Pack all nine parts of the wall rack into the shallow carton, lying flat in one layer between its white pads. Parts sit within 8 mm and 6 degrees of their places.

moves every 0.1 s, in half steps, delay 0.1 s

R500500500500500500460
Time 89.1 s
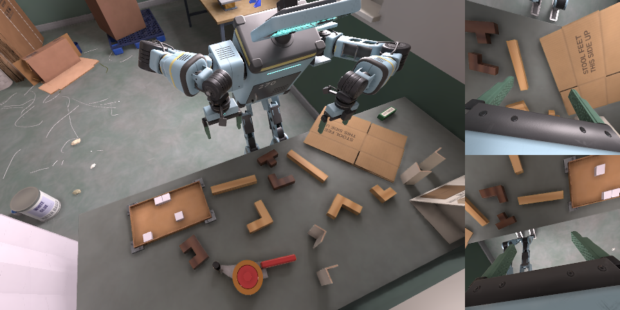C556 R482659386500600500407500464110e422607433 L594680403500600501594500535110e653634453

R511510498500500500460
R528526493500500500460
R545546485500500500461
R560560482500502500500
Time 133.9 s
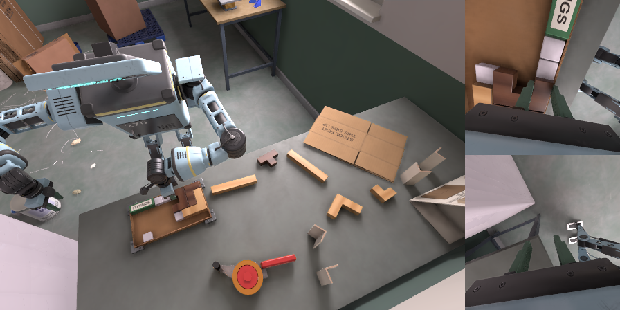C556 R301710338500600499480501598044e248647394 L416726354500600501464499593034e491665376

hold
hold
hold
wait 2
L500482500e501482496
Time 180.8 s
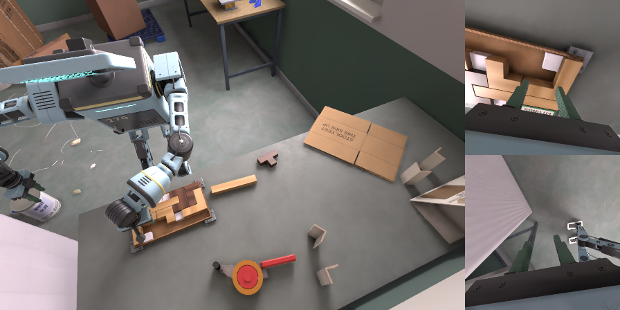C556 R275710349500600499480501598044e222647405 L397720319493599514407499463055e441669377

L604496558498498498500
L604494558498498498500
L604494556498496500500
L604496556498496500500
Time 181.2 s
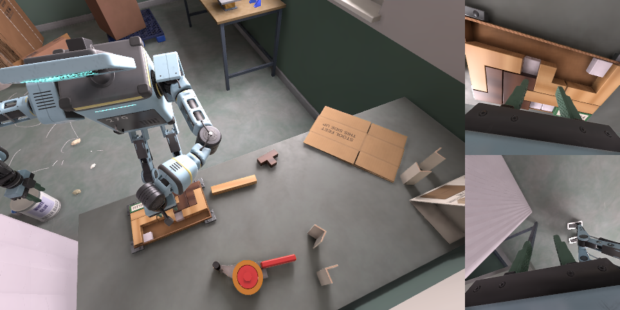C556 R275710349500600499480501598044e222647405 L420718332494599512408499461055e467673389

L604496556
L604496556498498498500
L604496556498496498500
L604496558498496498500
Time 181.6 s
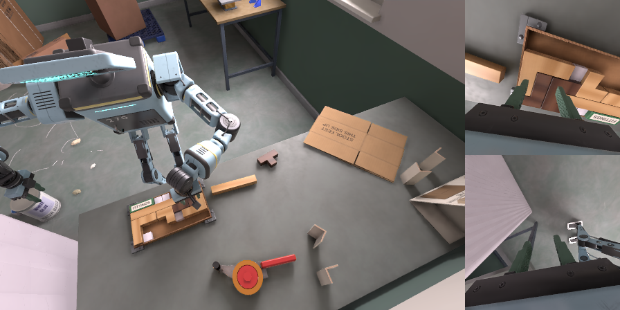C556 R275710349500600499480501598044e222647405 L443717344495599509409499458055e486672405

L604498558498496498500
L604498556498496500500
L604498556498496500500
L604496556498496498500
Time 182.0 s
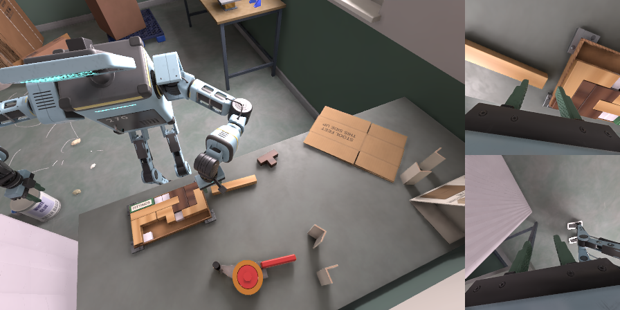C556 R275710349500600499480501598044e222647405 L466717357496600507410499456055e499669424

L604498556496496497500
L606500556
L606500556498498500500
L604502556496496497500
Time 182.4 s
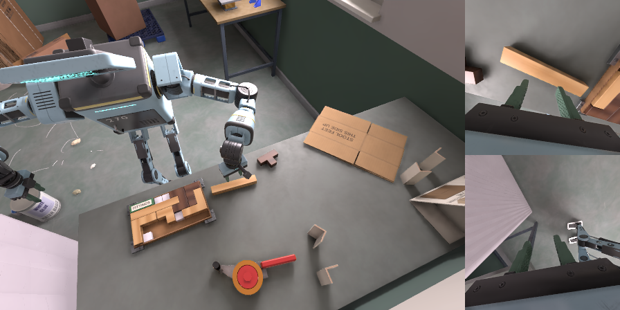C556 R275710349500600499480501598044e222647405 L490716369497600505412499453055e505663443

L604502558496496497500
L604504558496496497500
L602506556
L595510553498496498500
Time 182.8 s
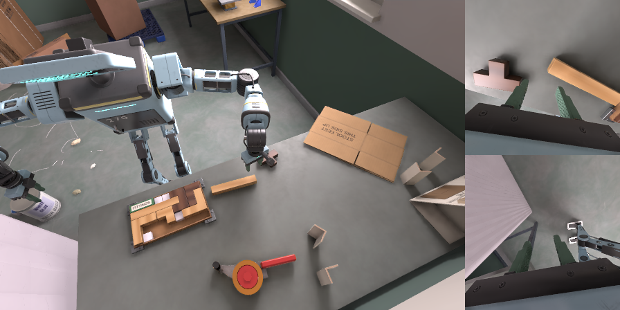C556 R275709349500600499480501598044e222647405 L513717381498600502413499451055e507657457

L583512547
L563518535498498500500
L543520521
L520514512
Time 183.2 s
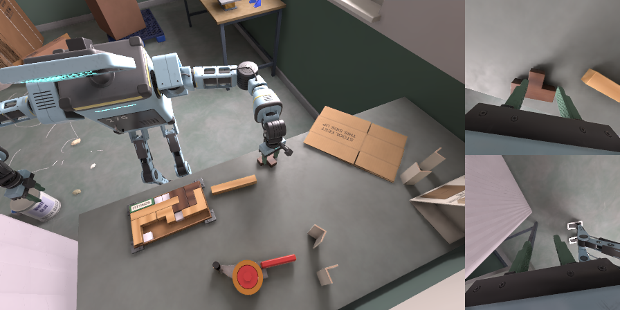C556 R275709349500600499480501598044e222647405 L531720391498600500414498449055e507654463

L506504503
hold
hold
hold
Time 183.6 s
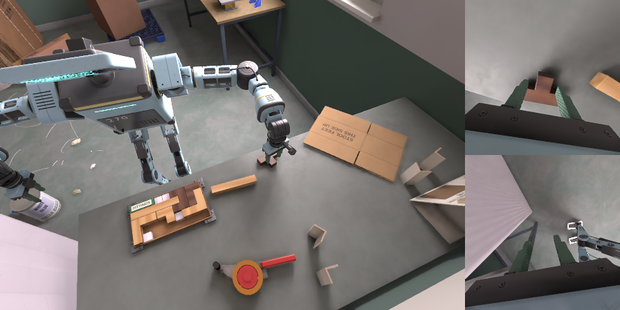C556 R275710349500600499480501598044e222647405 L534722393498600500414498449055e507654464

hold
L496512497498500498500
L492522497498500498491
L494524499
L498524500
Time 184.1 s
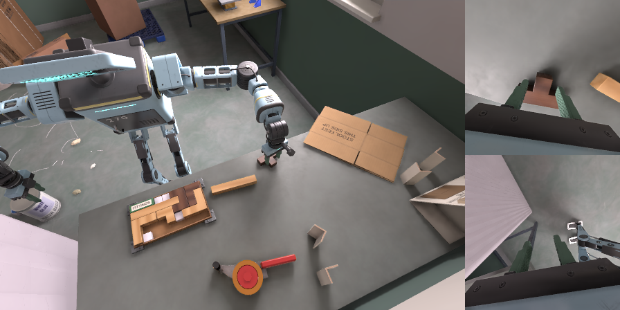C556 R275710349500600499480501598044e222647405 L533724392499600499414499449055e507654464

L500518500
L500510500
hold
hold
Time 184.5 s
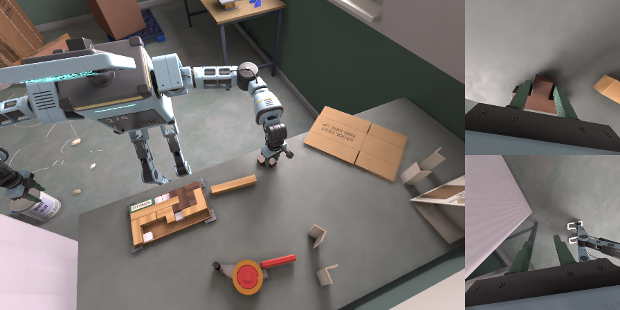C556 R275709349500600499480501598044e222647405 L533728392499600500414499449046e507655463

L502500500500500500460
L502500500500500500460
L500500500500500500460
hold
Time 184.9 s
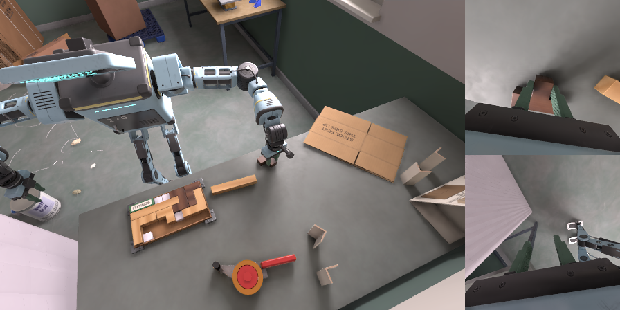C556 R275709349500600499480501598044e222647405 L533728392499600500414499449035e507655463

hold
hold
L500482500
L496462497
L478446486
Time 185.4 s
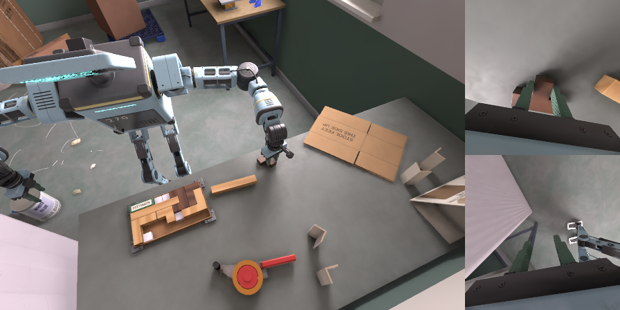C556 R275710349500600499480501598044e222647405 L533727392499600500414499449034e507654463

L456442472
L430456456500502500500
L411472440500504500500
L402482435502504500500
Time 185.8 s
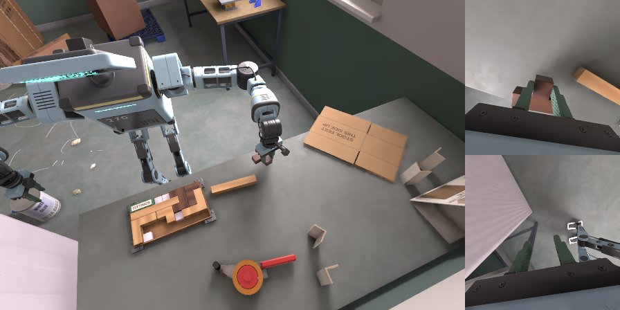C556 R275709349500600499480501598044e222647405 L524715386500600499414499449034e507654462

L400486434502504500500e498522439
L400490434500504502500
L402490435500504502500
L401494437500504500500
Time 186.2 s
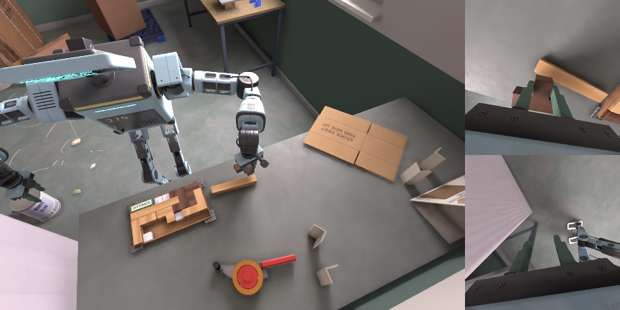C556 R275709349500600499480501598044e222647405 L502712372500600500412499452034e507659450

L400494434500504500500
L400496434
L400498434500504502500
L402498435
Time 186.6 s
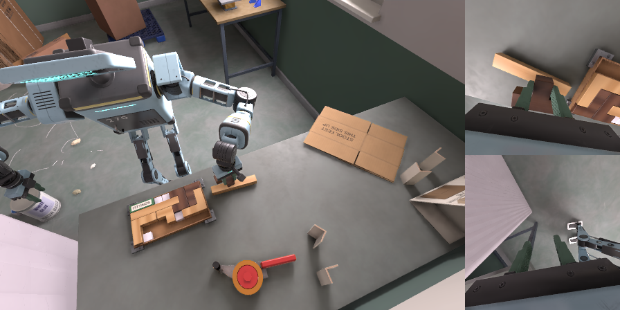C556 R275709349500600499480501598044e222647405 L479711358499600500411500454034e502666431

L402500435500504500500
L402500435500504500500
L399500436500504500500
L400502434500504500500e435500418
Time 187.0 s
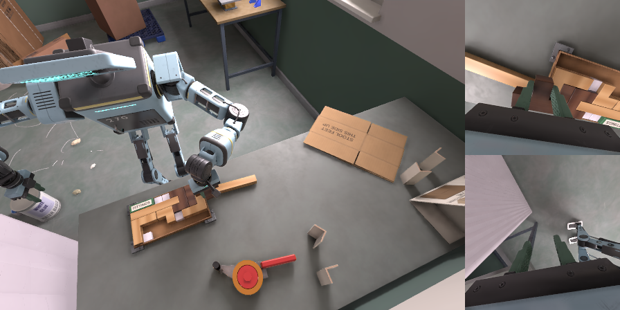C556 R275709349500600499480501598044e222647405 L457711344499600500410499457034e492670412

L402504435500504500500
L402504435498504500500
L401506437498504500500
L401508437498504500500
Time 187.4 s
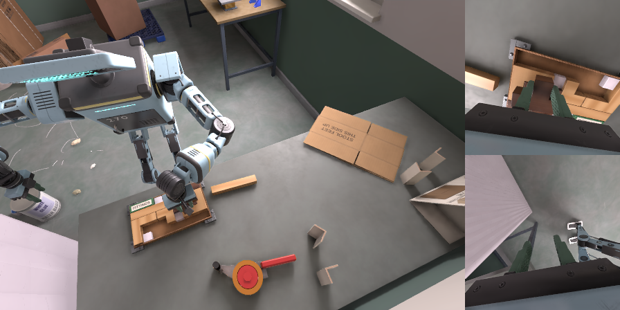C556 R275710349500600499480501598044e222647405 L435712329499600500408499460034e475670394

L403512437
L411514440500504500500
L424518449
L444522462
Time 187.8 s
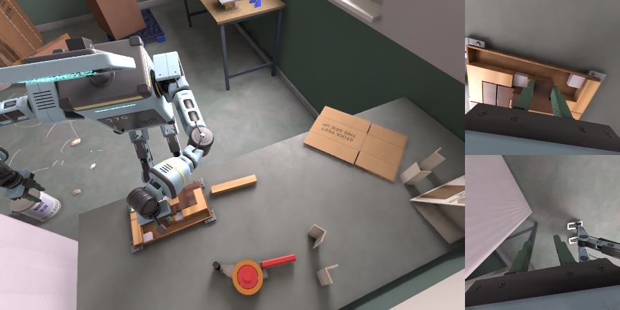C556 R275710349500600499480501598044e222647405 L414714316500600501407500462034e454669381

L464524476498502502500
L484514487
hold
L500500500
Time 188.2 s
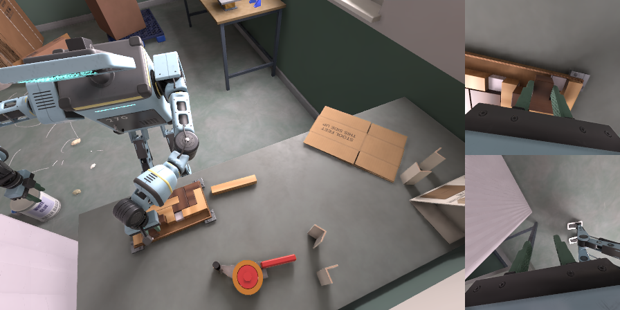C556 R275710349500600499480501598044e222647405 L404719310499600500407499464034e443668377

hold
hold
L500502502502500498500
L497504504
L498506502
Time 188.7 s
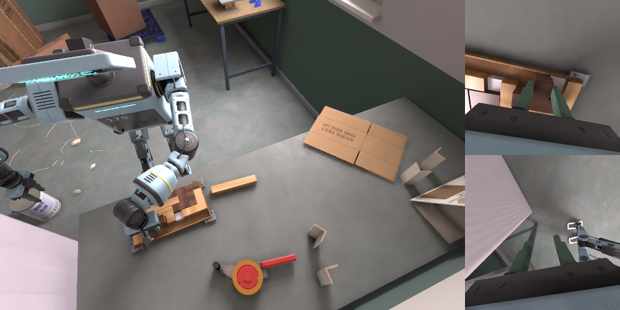C556 R275709349500600499480501598044e222647405 L404719310499600500407499464034e442668377

L500510500
L500512500
L500510500
L500510500
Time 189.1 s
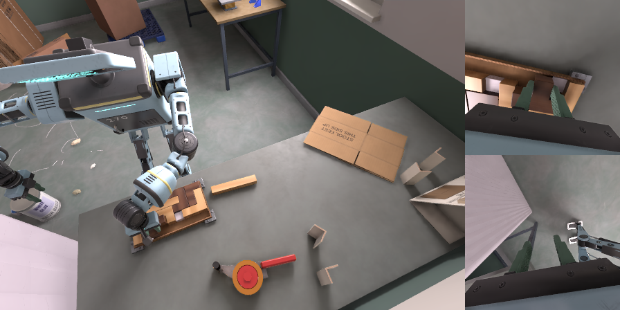C556 R275710349500600499480501598044e222647405 L404721310500600501407500464034e442669377

L500510500
L500512500
L500510500
L500510500
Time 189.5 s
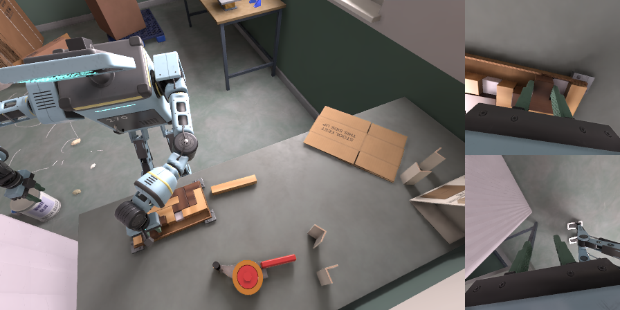C556 R275710349500600499480501598044e222647405 L404723310499600501407500464034e442670378

L500510500
L500510500
L500508500
L500508500
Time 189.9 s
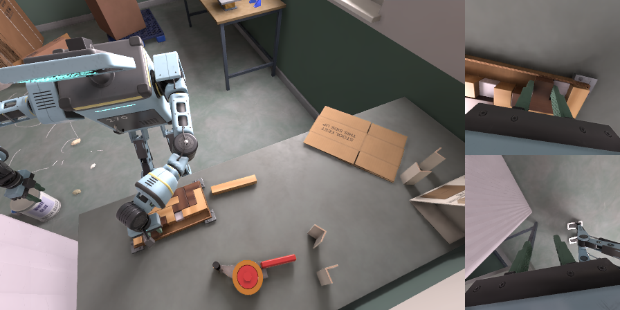C556 R275710349500600499480501598044e222647405 L404726310499600501407500464034e441671378

hold
hold
L500500502500500500510
hold
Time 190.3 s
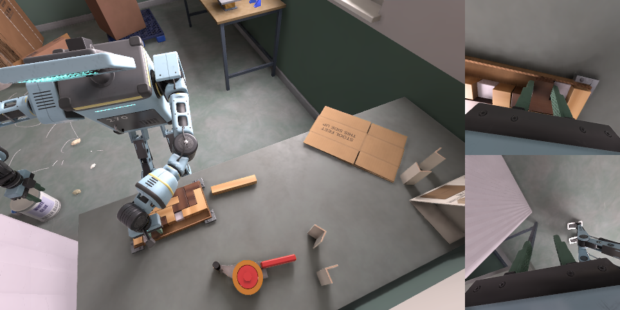C556 R275709349500600499480501598044e222647405 L404727310499600501407500464034e441672378

hold
hold
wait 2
L500482500
L506464503500504500500
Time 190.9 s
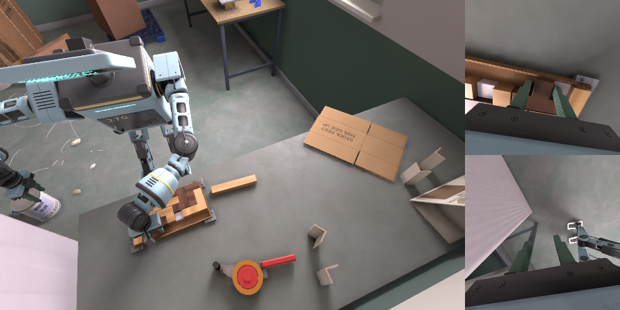C556 R275710349500600499480501598044e222647405 L404727311499600501407500464044e441672378

L535464522500520500500
L567476546500540500511
L591484562500554500500
L598486567500562500500
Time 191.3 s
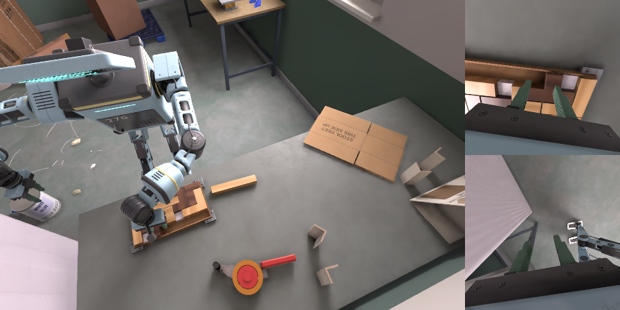C556 R275710349500600499480501598044e222647405 L412720315500600500402500479051e452670381

L600490570502564500500
L602492570502564500500
L604492570502564500500
L602492570502562500500
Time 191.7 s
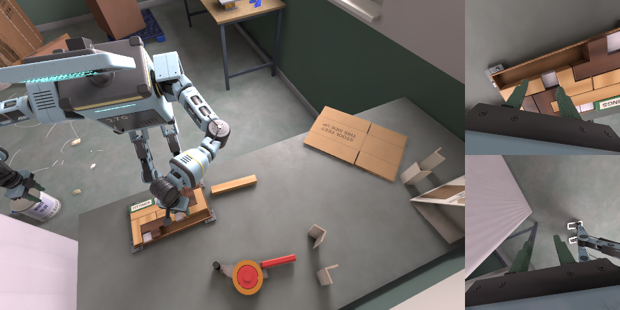C556 R275710349500600499480501598044e222647405 L434717330500600500403500526055e476670395

L602494568502562500500
L602496568502562500500
L602498570500564500500
L600500568500562500500
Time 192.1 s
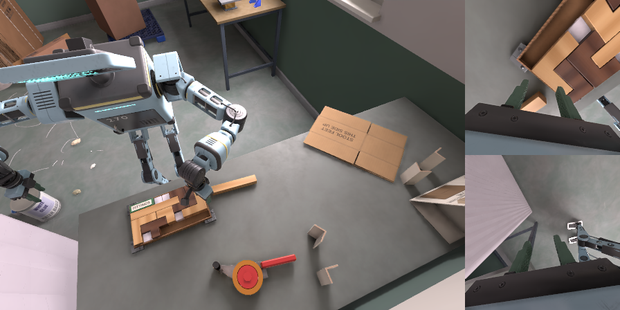C556 R275710349500600499480501598044e222647405 L457716345500600500426500568055e493667413

L593506562502558500500
L580512554502552500500
L560520541500538500500
L538524527500524500500
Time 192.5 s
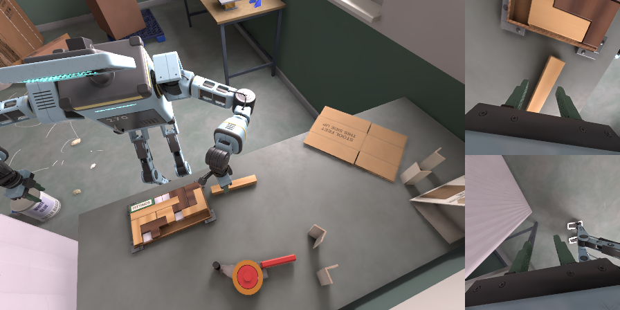C556 R275709349500600499480501598044e222647405 L477717359499600500462499593055e503664432

L518516513500512500500
L506506503
hold
L500500500
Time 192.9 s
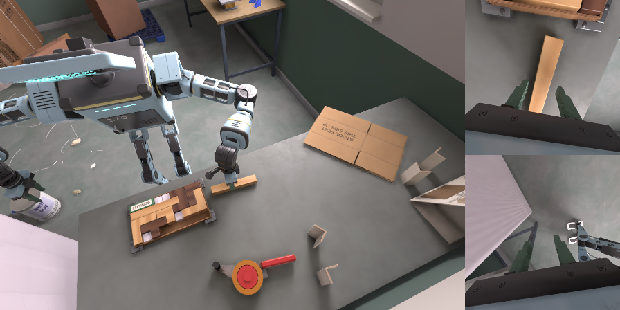C556 R275710349500600499480501598044e222647405 L482721362499600500473500596055e504664437

L500502500
L498512500
L496524499500502498491
L498528500
L500526500
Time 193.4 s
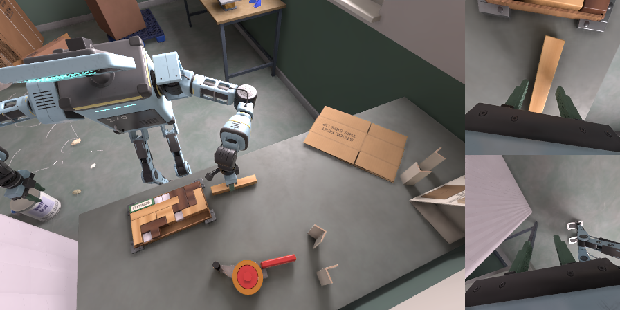C556 R275709349500600499480501598044e222647405 L482723362500600500474500596054e504664437

L500518500
L500510500
hold
hold
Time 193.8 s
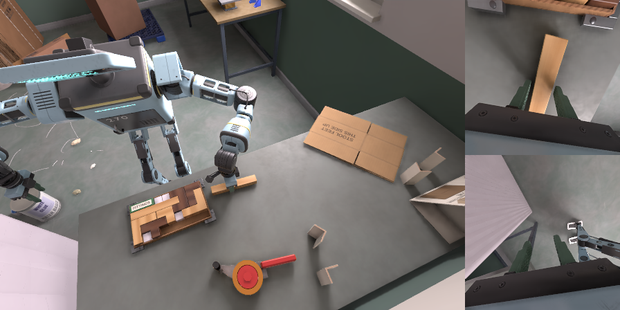C556 R275709349500600499480501598044e222647405 L482727362500600500474500597046e504666436

L500500500500500500460
L500500500500500500460
L500500500500500500462
hold
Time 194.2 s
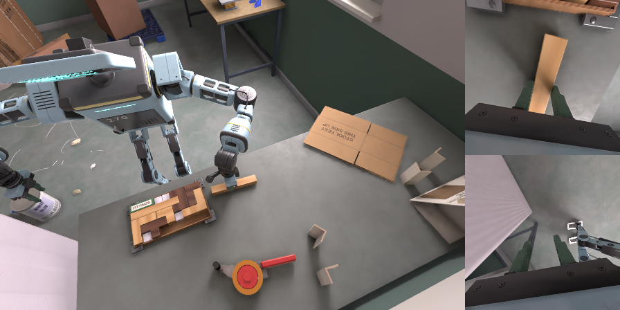C556 R275709349500600499480501598044e222647405 L482728362500600500474500597035e504666436

hold
hold
L500482500
L496462499
L486442489500498500500
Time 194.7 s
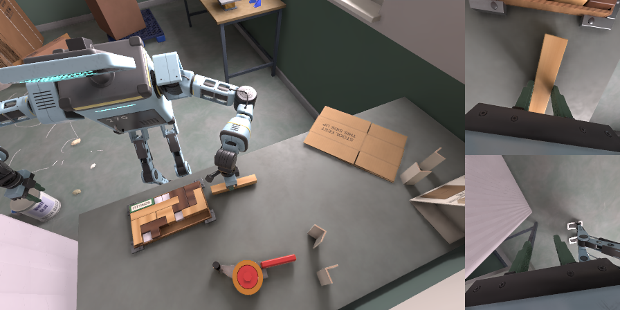C556 R275710349500600499480501598044e222647405 L482725362500600500474500597034e504665436

L470434475
L445444452500496500500
L426464437e470498416
L415478429500496500500
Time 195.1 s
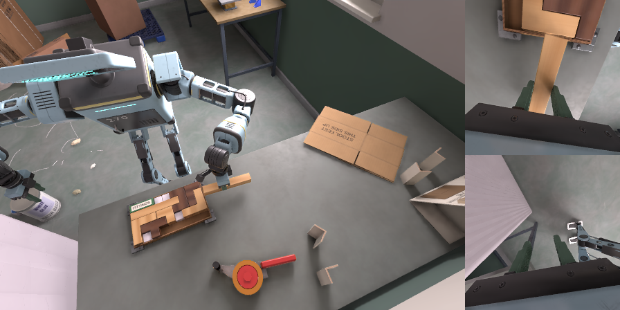C556 R275709349500600499480501598044e222647405 L473713355500600500472500596034e502664429

L413486426500494500500
L413494426500494500500
L413498426500496500500
L413504428498496500500
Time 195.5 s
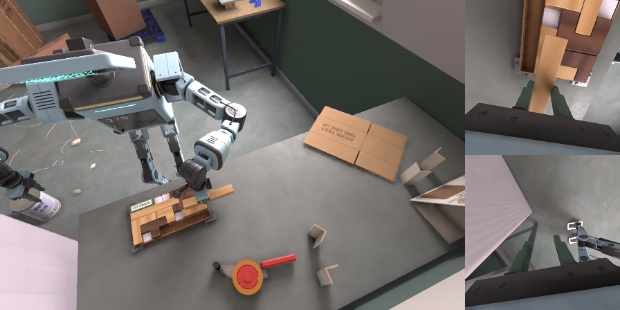C556 R275709349500600499480501598044e222647405 L454711339500600501468499595034e491665409

L415508429498494500500
L422516434
L432524444500496500500
L454530460
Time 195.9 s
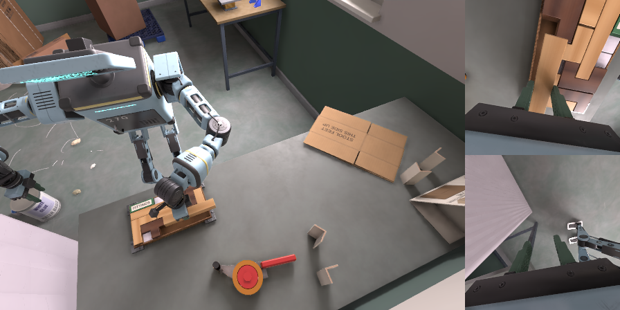C556 R275710349500600499480501598044e222647405 L435713324500600501465499594034e475666392

L471530477
L490518490498500500500
hold
L502500500
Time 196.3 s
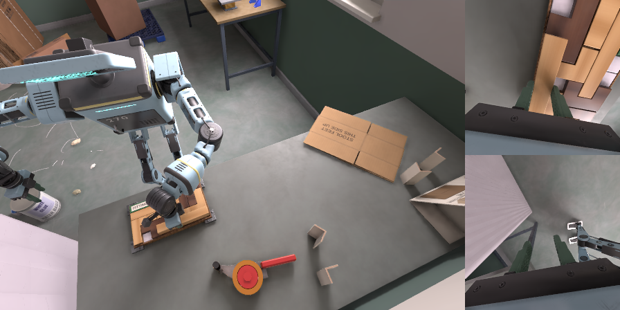C556 R275710349500600499480501598044e222647405 L430718320500600501464499593034e467668387

hold
hold
L500502502
L497504504
L497508504
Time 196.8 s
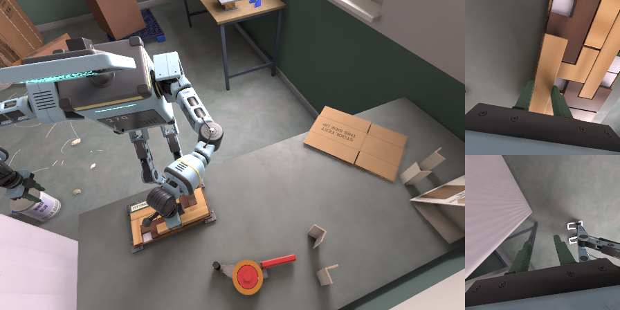C556 R275710349500600499480501598044e222647405 L430719320500600500464499593034e467668387

L500510502
L500510500502500500500
L500510500
L500512500
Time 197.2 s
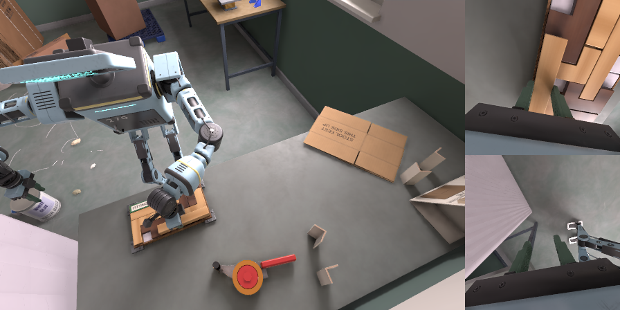C556 R275709349500600499480501598044e222647405 L429721320500600501464499593034e467669387

L500510500
L500510500
L500510500
L500510500
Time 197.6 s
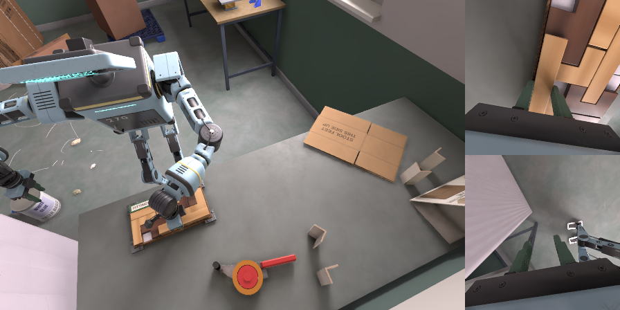C556 R275710349500600499480501598044e222647405 L429724320499600501464499593034e466670388

L500510500
L500510500
L500508500
L500506500
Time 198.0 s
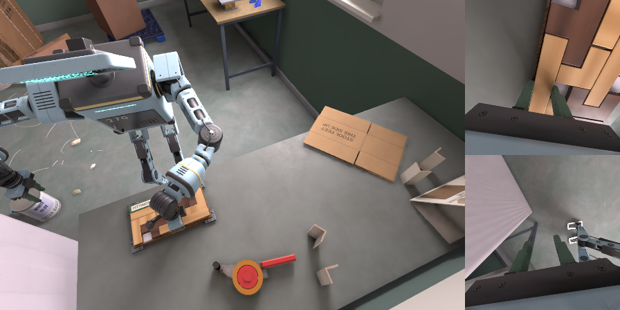C556 R275710349500600499480501598044e222647405 L429726320499600501464498593034e466671388

hold
hold
L500502500500500498510
hold
L500500500500500500500
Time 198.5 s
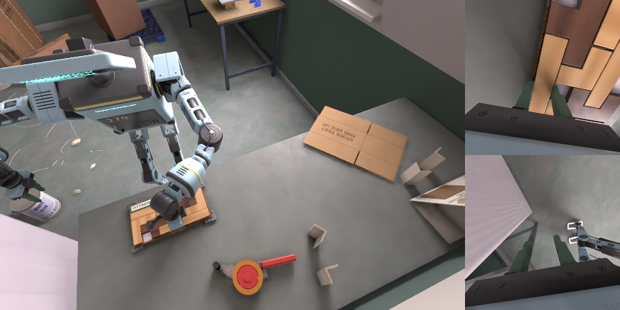C556 R275709349500600499480501598044e222647405 L429727320500600501464499593038e466672388

hold
hold
hold
L501482504
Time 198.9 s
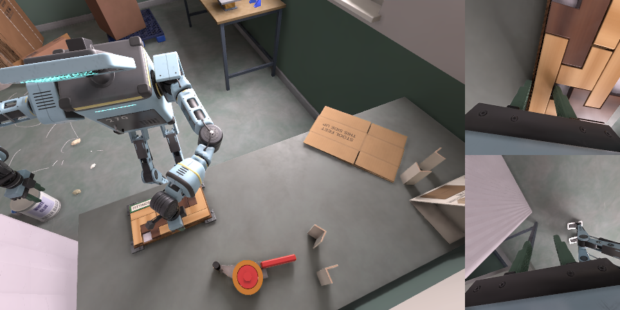C556 R275710349500600499480501598044e222647405 L429727320500600501464499593044e466672388

L507462509
L524444528
L538436551500500500540
L550432563500500500540
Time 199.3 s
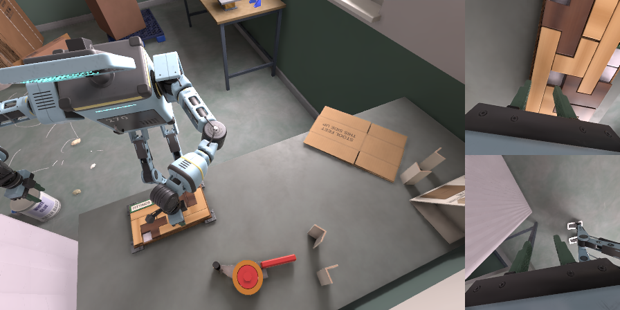C556 R275710349500600499480501598044e222647405 L433717325500600501464499593044e470669390

L551432568500500500540
L550436565502500500540
L545444560502500500533
L535458546
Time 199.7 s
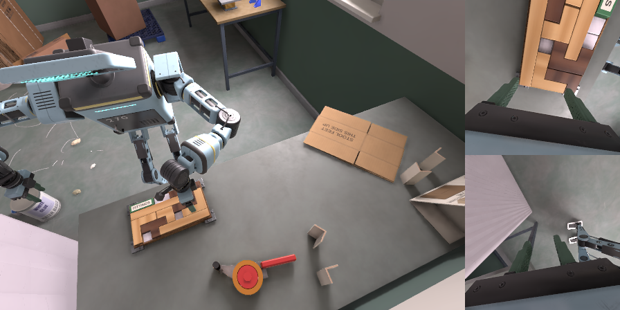C556 R275710349500600499480501598044e222647405 L444703339500600500464500593098e485664401

L525470535e528474529
L513484518
hold
hold
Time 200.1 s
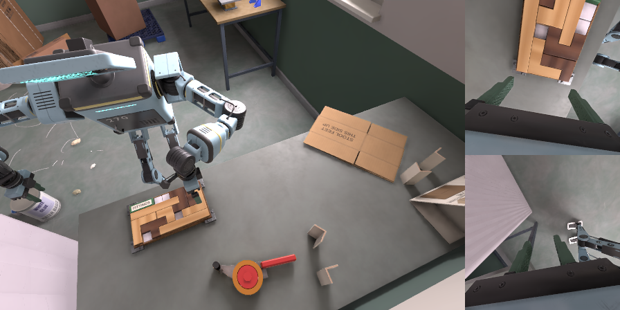C556 R275709349500600499480501598044e222647405 L449697345500600500464500593110e491659407

hold
hold
hold
hold
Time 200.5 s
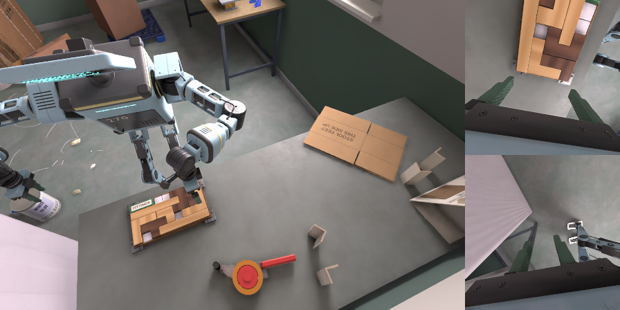C556 R275709349500600499480501598044e222647405 L449698345500600501464499593110e491659407

hold
hold
hold
hold
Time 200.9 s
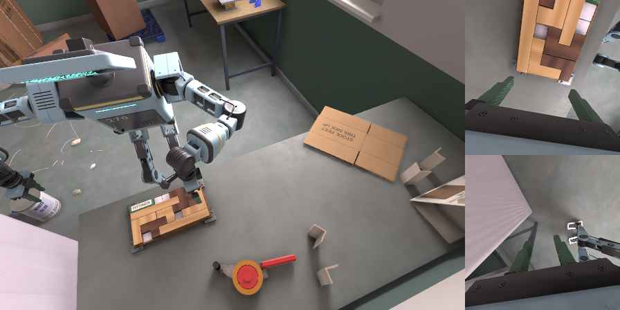C556 R275709349500600499480501598044e222647405 L449698345500600501464499593110e491659407

done
